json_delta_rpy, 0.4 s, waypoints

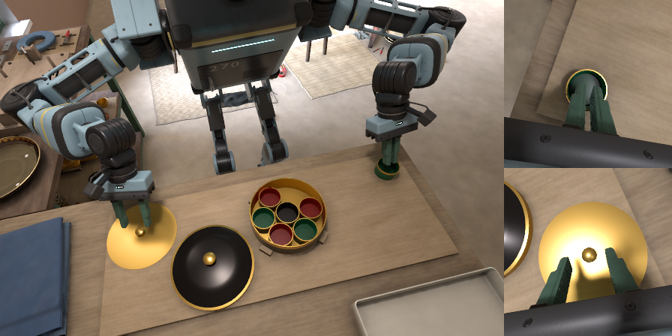R 527 -356 63, 48 -11 -87, -23 -97 0, 44. L 530 293 65, 44 4 -90, 9 -100 0, 8. Camera 874 -129 671, -56 10 -82, 25 97 -5

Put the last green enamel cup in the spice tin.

{"right": {"position": {"x": 0.1, "y": 0.0, "z": -0.1}}, "left": {"position": {"x": 4.9, "y": 0.3, "z": -19.8}, "rotation": {"roll": 0.0, "pitch": -0.1, "yaw": 0.0}, "grip": 0.08}}
